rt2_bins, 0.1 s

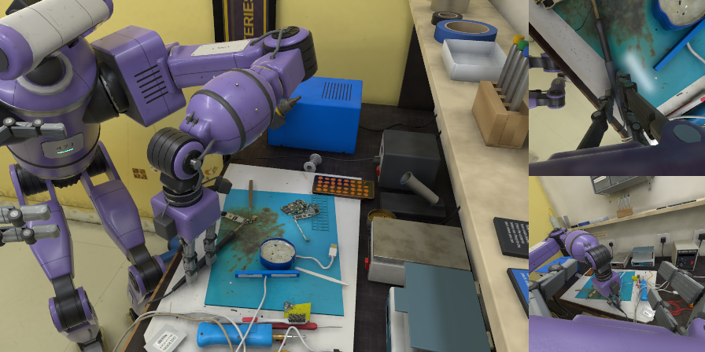R 511 -48 1059, 36 92 -12, 83 -38 -41, 128. L 500 128 784, -2 5 -100, 93 36 0, 12. Camera 1052 -76 1386, -69 45 -58, 54 84 0

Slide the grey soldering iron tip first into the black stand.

0 128 128 128 128 128 128 0 129 128 133 128 127 128 255
